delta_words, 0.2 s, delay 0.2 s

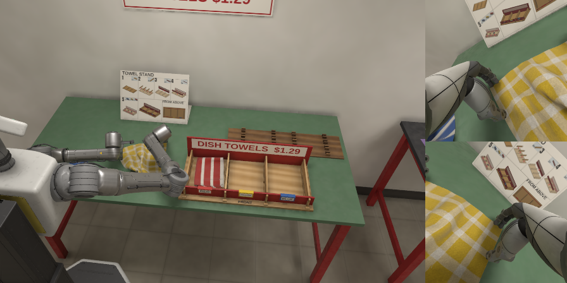R -267 1337 1331, 0 100 1, -15 -1 99, 69, tips 12 9 134, 25 94 135, 7 94 135, -11 44 71. L -488 1337 1285, -1 100 2, 30 2 -95, 69, tips 12 -8 134, 26 -94 136, 6 -93 136, -10 -44 72. Base. Camera 1363, 1 70 72, 100 -1 0

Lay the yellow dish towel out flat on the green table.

R left 2 down 6 away 1 tipaway 0 open 1t500500500i500500500m500501500r500500500 L right 1 down 7 away 1 tipaway 0t500500500i500500500m500500500r500500500 B500500500
